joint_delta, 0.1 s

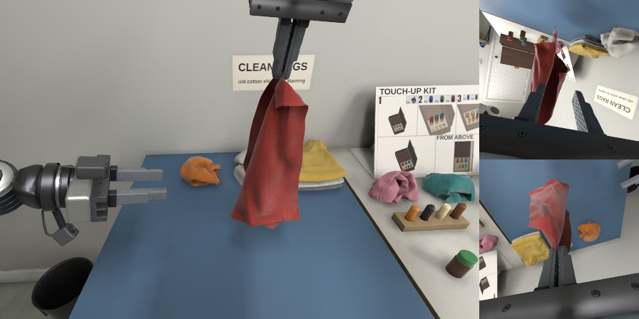R joints 120 28 -83 86 103 -101 65, 474 -99 481, 28 5 -96, 6 100 7, 2. L joints 58 66 -67 113 136 -32 -64, 448 108 298, 28 -92 -28, 96 29 1, 43. Torso joints 436. Base. Head -5 35. Camera 128 -8 567, 82 -7 -57, -9 -100 0

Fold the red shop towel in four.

R503491493483505490568499 L485501504513503531497498
